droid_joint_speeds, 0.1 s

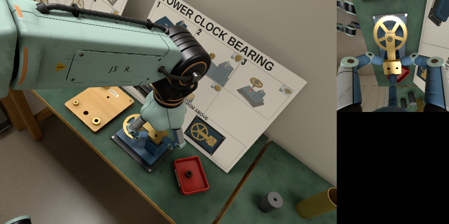R joints -5 26 75 -1 68 14, 553 43 93, 0 0 -100, 99 -16 0, 39, tips 0 -30 133, 23 13 132, -22 13 131. Torso joints 167. Base. Camera 361 -188 612, 39 44 -81, 88 -43 19

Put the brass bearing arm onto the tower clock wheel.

[0.00, 0.02, 0.04, 0.00, -0.06, 0.00, 0.83, 0.000, 0.000, 0.000, 0.000, 0.000, 0.000, 0.000, 0.000, 0.000, 0.000, 0.000, 0.000, 0.00]
